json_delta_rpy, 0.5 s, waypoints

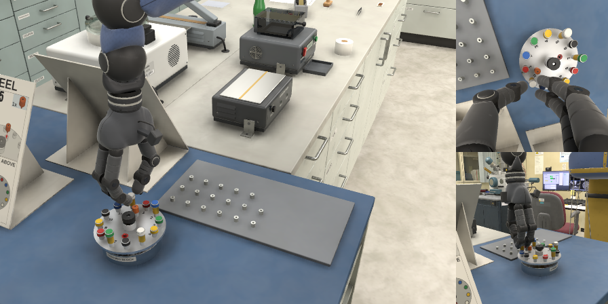R 909 30 91, 3 9 -100, 39 92 9, 15, tips 0 -20 177, 15 19 178, -15 17 178. Base. Camera 490 667 659, 27 -79 -55, -95 -32 0

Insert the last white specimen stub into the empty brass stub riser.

{"arm": {"position": {"x": 0.2, "y": -0.1, "z": 38.2}, "thumb": {"thumb_x": 0.0, "thumb_y": 0.3, "thumb_z": 0.0}, "middle": {"middle_x": 0.0, "middle_y": 1.0, "middle_z": 0.0}}}
